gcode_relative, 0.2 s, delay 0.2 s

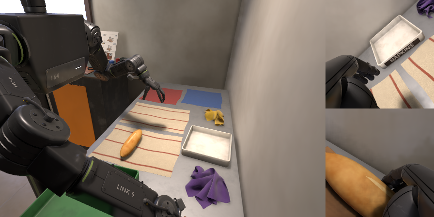R 670 -330 832, 16 -6 -99, 92 -34 17, 72, tips 13 -3 104, 17 81 105, 3 82 105, -10 82 102, -24 82 89. L 357 276 978, 0 0 -100, -100 0 0, 81, tips 13 10 103, 18 -89 104, 3 -90 105, -11 -90 102, -24 -88 86. Base. Camera 610 -529 1383, -21 85 -48, 97 26 3

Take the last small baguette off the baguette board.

T1 G91 G1 X0.0 Y0.0 Z0.0 A0.0 B0.0 C0.0 S61.5
T1 M100 (thumb) 0.0 2.0 0.0
T1 M100 (index) 0.0 -2.0 0.0
T1 M100 (middle) 0.0 -3.0 0.0
T1 M100 (ring) 0.0 -2.0 0.0
T1 M100 (little) 0.0 -3.0 0.0
